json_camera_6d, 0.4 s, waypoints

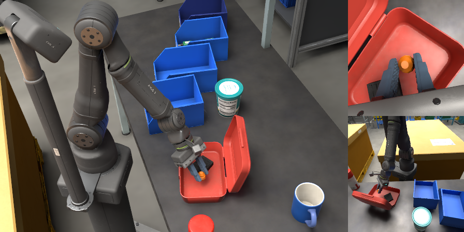R 91 196 1521, 45 82 36, -65 57 -49, 26. Camera 1311, -6 -69 -73
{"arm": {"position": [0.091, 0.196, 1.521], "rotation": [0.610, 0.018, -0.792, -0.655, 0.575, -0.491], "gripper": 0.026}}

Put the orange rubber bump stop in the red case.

{"arm": {"position": [0.099, 0.229, 1.548], "rotation": [0.610, 0.018, -0.793, -0.655, 0.575, -0.491], "gripper": 0.011}}
